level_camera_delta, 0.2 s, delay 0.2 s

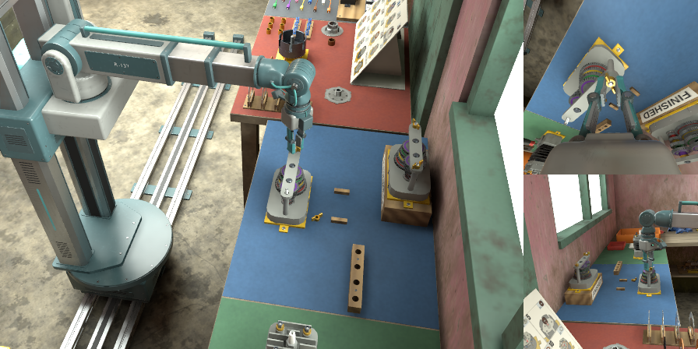R 91 996 1085, 0 100 0, 82 0 58, 14. Camera 1134, 0 72 70, 100 0 0

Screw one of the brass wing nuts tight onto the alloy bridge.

R500500500500631500492
